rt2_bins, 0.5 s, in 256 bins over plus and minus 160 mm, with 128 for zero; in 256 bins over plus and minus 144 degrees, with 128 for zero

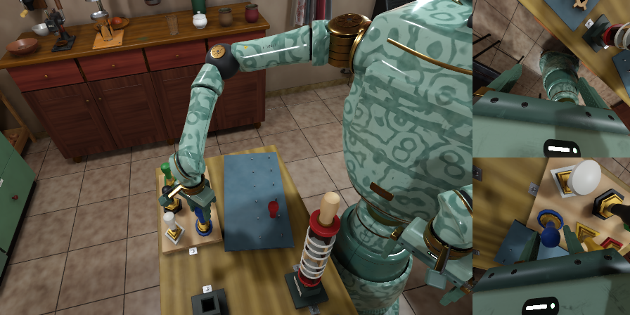R 492 -335 99, -1 0 -100, 22 -98 0, 46. L 282 157 220, 4 0 -100, 0 -100 0, 110. Base. Camera 687 140 810, -42 -58 -70, -78 63 -6

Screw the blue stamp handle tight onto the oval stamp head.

0 128 128 129 128 128 185 148 128 128 128 128 128 128 0 128 128 128
